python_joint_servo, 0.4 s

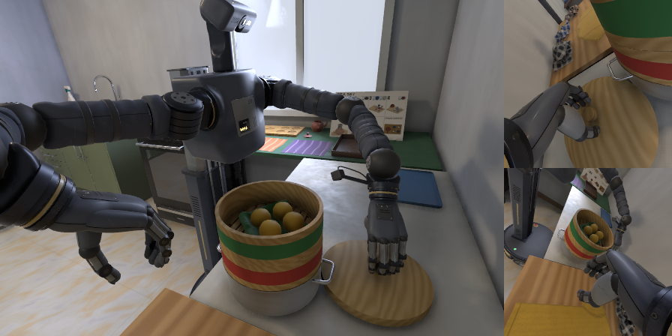R joints 63 107 -60 87 135 -97 -92, 298 -551 273, 0 0 -100, 19 98 0, 36, tips 15 21 125, 21 73 126, 4 72 125, -12 73 122, -27 75 109. L joints 79 2 -98 65 91 -42 -13, 556 -155 72, 0 0 -100, -29 96 0, 51, tips 15 -14 125, 21 -79 125, 4 -79 125, -13 -80 121, -27 -82 109. Torso joints 677. Base. Camera 609 -677 521, -54 75 -39, 83 55 -8
right.servo_j([1.106, 1.867, -1.053, 1.526, 2.349, -1.695, -1.609])
right.gripper.move(0.036)
right.move_thumb(0.015, 0.021, 0.125)
right.move_index(0.021, 0.073, 0.126)
right.move_middle(0.004, 0.072, 0.125)
right.move_ring(-0.012, 0.073, 0.122)
right.move_little(-0.027, 0.075, 0.109)
left.servo_j([1.381, 0.030, -1.702, 1.138, 1.585, -0.734, -0.218])
left.gripper.move(0.051)
left.move_thumb(0.015, -0.014, 0.125)
left.move_index(0.021, -0.079, 0.125)
left.move_middle(0.004, -0.079, 0.125)
left.move_ring(-0.013, -0.080, 0.121)
left.move_little(-0.027, -0.082, 0.109)
torso.move(0.677)
base.move(0.000, 0.000, 0.000)

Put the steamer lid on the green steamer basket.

left.servo_j([1.379, 0.027, -1.702, 1.134, 1.584, -0.734, -0.220])
left.gripper.move(0.047)
left.move_thumb(0.015, -0.018, 0.125)
left.move_index(0.021, -0.075, 0.125)
left.move_middle(0.004, -0.075, 0.125)
left.move_ring(-0.013, -0.076, 0.121)
left.move_little(-0.027, -0.079, 0.109)
